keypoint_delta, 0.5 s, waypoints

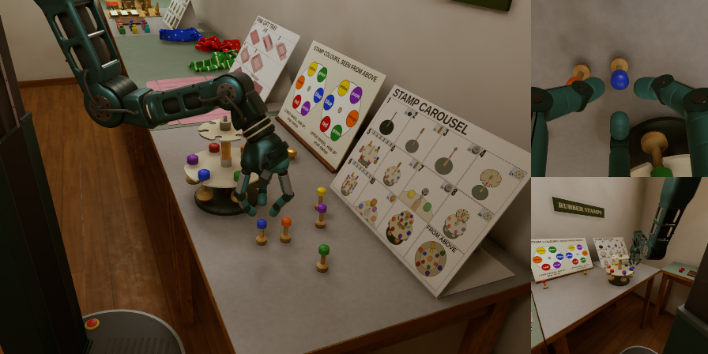R 6 498 760, -1 100 1, -88 -2 48, 31, tips 0 -24 153, 20 12 152, -21 12 152. Base. Camera 1451, 1 49 87, 100 -2 0

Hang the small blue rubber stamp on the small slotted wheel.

R499524501498500501506501497t500502500i499500500m501500500 B500500500
